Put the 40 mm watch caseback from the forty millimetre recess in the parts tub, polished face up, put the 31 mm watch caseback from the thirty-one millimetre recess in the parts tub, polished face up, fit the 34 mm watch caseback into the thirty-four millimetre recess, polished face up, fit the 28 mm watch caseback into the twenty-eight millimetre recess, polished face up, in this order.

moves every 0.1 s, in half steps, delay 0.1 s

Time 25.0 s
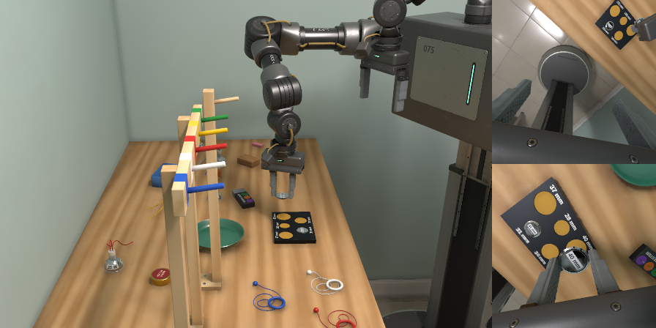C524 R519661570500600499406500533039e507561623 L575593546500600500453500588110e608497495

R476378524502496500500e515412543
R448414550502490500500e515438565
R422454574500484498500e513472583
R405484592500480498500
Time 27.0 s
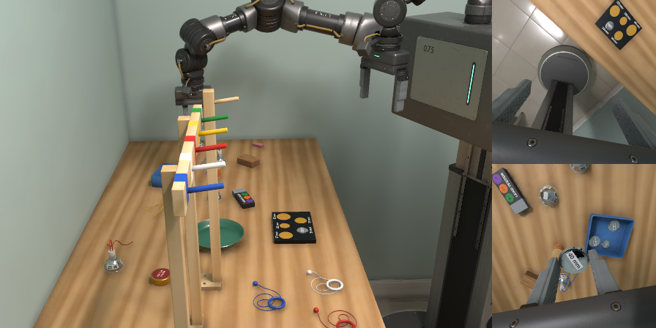C524 R455639630500600500401500490039e511553650 L575593546500600500453500588110e608497495

R500514500
R500540500
R500576500
R500610500e488578497
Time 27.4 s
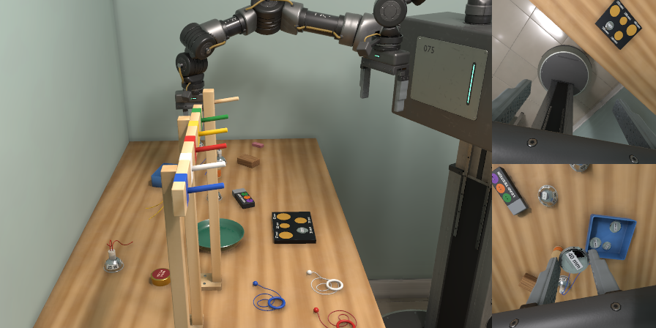C524 R454646630500600500400500490039e510557649 L575593546500600500453500588110e608497495

R500614500e490584497
R500594500e494572496
R500554500
hold
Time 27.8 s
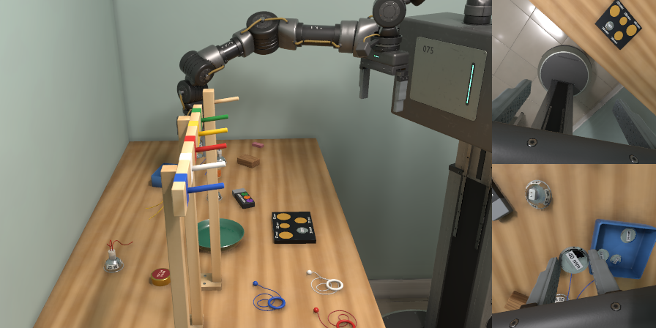C524 R454665630500600500400500490039e509571648 L575594546500600500453500588110e608497495

R502502500
hold
hold
hold
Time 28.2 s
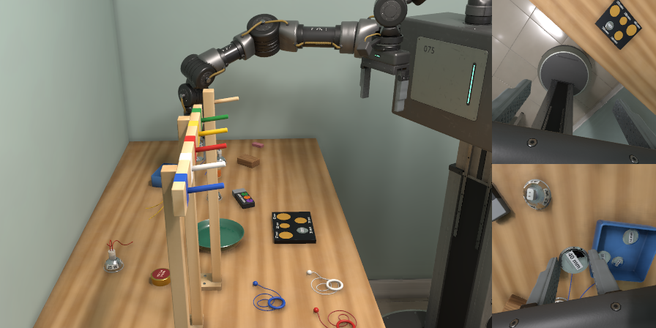C524 R454665630500600500400500490039e509571648 L575593546500600500453500588110e608497495

B506500495
B517500486
B529499475
R494506499 B540499466
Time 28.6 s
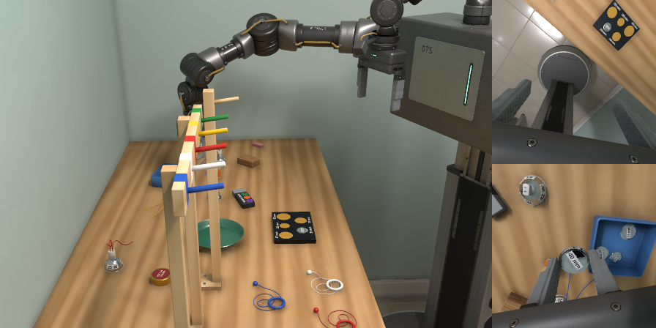C524 R452664634499600500400499494039e506571650 L570593546499600500456500590110e600497494

B550498458
R496504503 B559498452
B564497446
L500500502 B568496443
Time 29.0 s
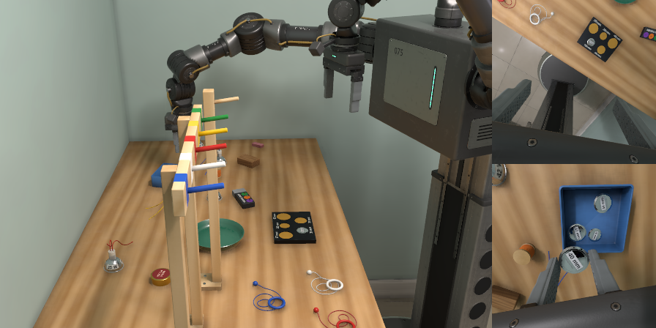C524 R439665651500600500400500507039e496571660 L544593547500600500468500595110e568497491

B568496442
B566497446
B563497449
B556497453
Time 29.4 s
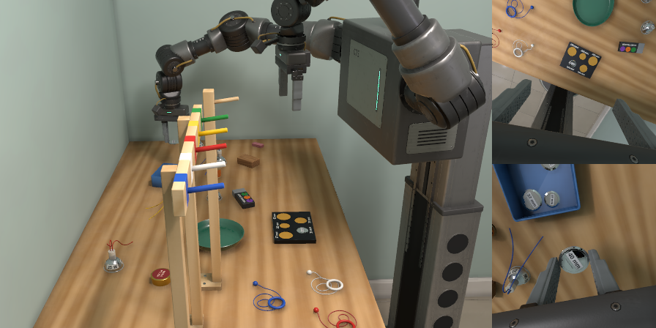C524 R428665673500600500403500523039e486571672 L514594553500600500484500599110e530497495

B549498459
B539498469
L504498500 B527499478
R504496498 B515499488
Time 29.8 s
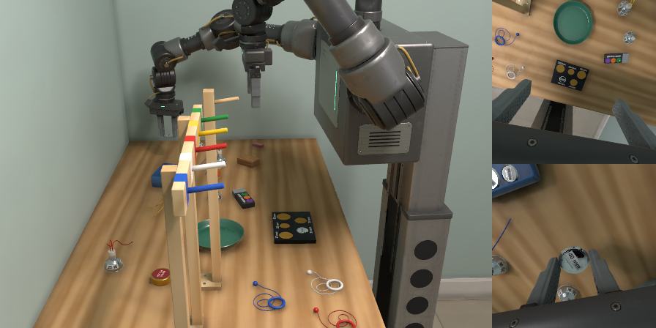C524 R423666687500600500406500533039e481571680 L497594560500600500494500600110e507497500

R503494494
hold
hold
hold
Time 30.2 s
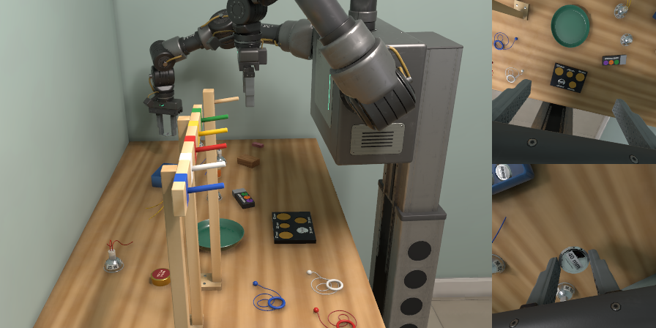C524 R423665687500600500406500533039e480571680 L497593559500600500495500600110e505497500

hold
hold
R500500500
hold
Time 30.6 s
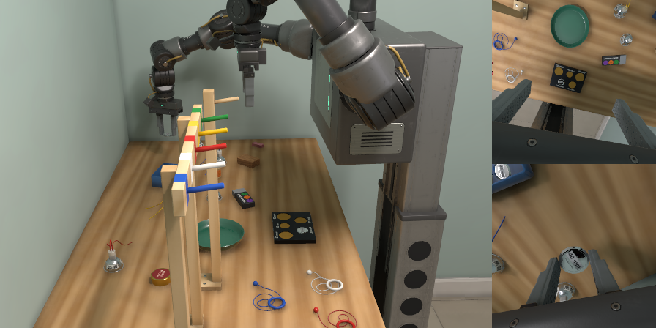C524 R423665687500600500406500533039e480571681 L496593560500600500495500600110e505497500

hold
hold
hold
R506502478500514500500 B500500500
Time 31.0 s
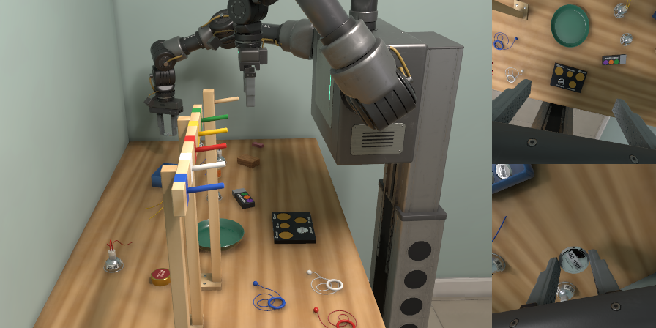C524 R423665687500600500406500533039e480571681 L496593560500600500495500600110e505497500

R516504452500532500500
R526504416500552500500
R533506396500566500500
R535508381500574500500
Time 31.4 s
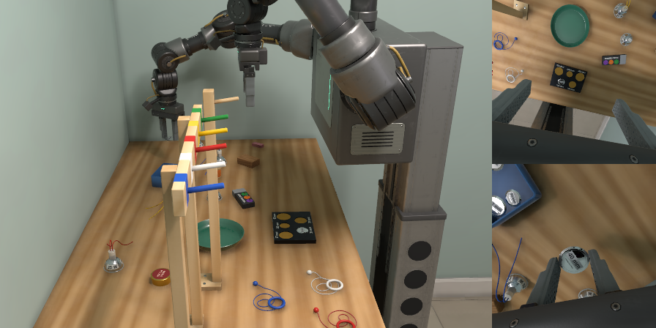C524 R428666673500600501421499561039e482572683 L496593560500600500495500600110e505497500

R537510380499578498500
R536508378497578499500
R536510382497578499500
R534518391500578500500
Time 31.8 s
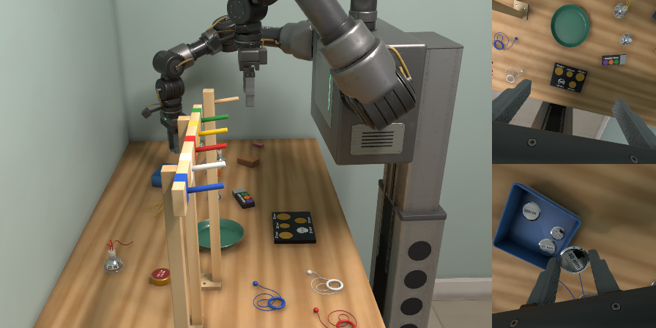C524 R435668649500600500463500593039e481576681 L496593560500600500495500600110e505497500

R528528408500574500500e477526467
R517536442500558500500
R509540472499540498500
R503528494499522498500
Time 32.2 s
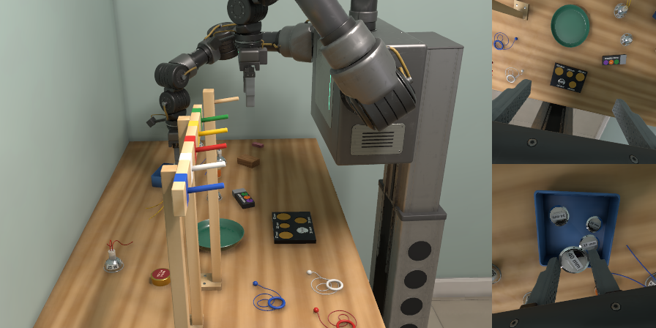C524 R439675636500600500503500600039e477582676 L496593559500600500495500600110e505497500

hold
hold
hold
hold
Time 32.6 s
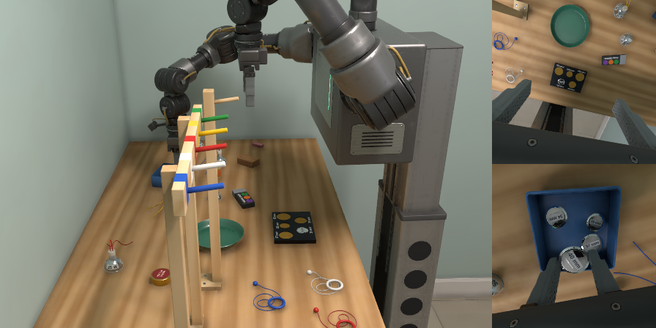C524 R439676636501600500507500600039e477583676 L496593560500600500495500600110e505497500

hold
R498518501
R499536503501500502500
R499548503
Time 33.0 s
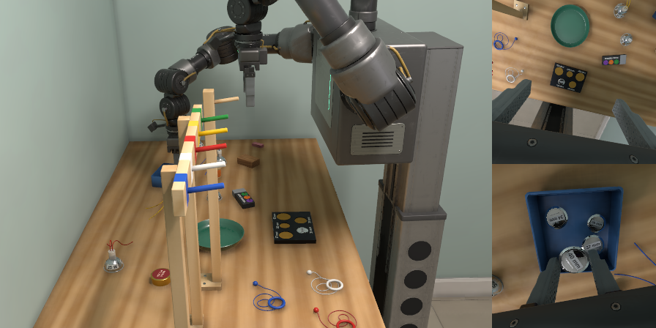C524 R439679636500600500507500600039e477585675 L496593560500600500495500600110e505497500

R500546500
R499536498
R500522500
R500510500
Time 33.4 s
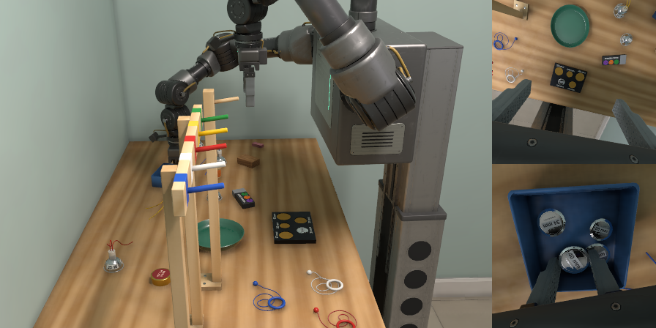C524 R439687636500600500507500600039e477589674 L496593560500600500495500600110e505497500

R502504499498500501510
R500500500498500501504
R500500500500500500500
hold
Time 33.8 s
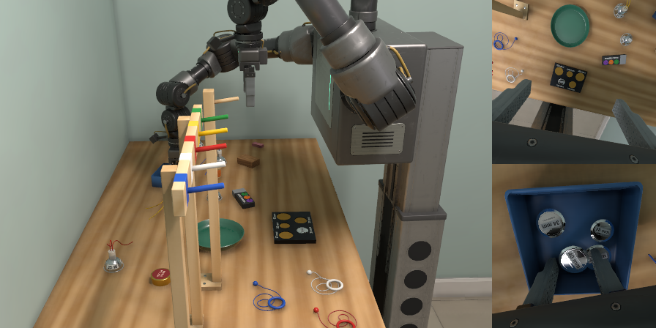C524 R439687637500600500507500600043e477590674 L496593560500600500495500600110e505497500

hold
hold
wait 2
R500476500
R500450500
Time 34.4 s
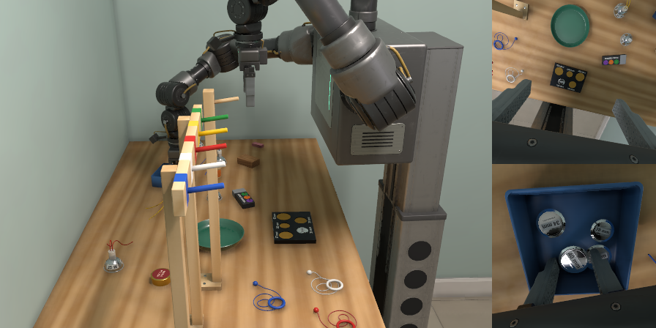C524 R439686636500600500507500600043e477589674 L496593560500600500495500600110e505497500

R500418500
R500402500e501432513
R500410500e498428508
R500438500e497440502
